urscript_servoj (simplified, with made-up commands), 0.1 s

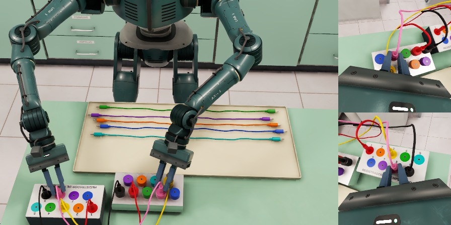R joints 85 33 -98 55 97 -36 -6, 724 -225 76, 60 30 -74, 44 -90 0, 18. L joints 87 20 -101 63 73 -40 31, 702 74 87, 61 -27 -75, -40 -92 0, 18. Torso joints 343. Base. Camera 1361 128 1114, -68 -3 -74, -5 100 0
right: servoj([1.4795, 0.5752, -1.7175, 0.9676, 1.6924, -0.6339, -0.1044])
right: rq_move(214)
left: servoj([1.5241, 0.3494, -1.7567, 1.1050, 1.2719, -0.7032, 0.5333])
left: rq_move(214)
set_torso([0.343])
set_base([0.000, 0.000, 0.0000])

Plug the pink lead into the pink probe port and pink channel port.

right: servoj([1.5066, 0.6083, -1.7366, 1.0287, 1.6668, -0.6506, -0.0707])
left: servoj([1.5583, 0.3711, -1.7883, 1.1542, 1.2859, -0.7177, 0.5474])
left: rq_move(193)
set_torso([0.345])
set_base([0.000, 0.000, 0.0002])
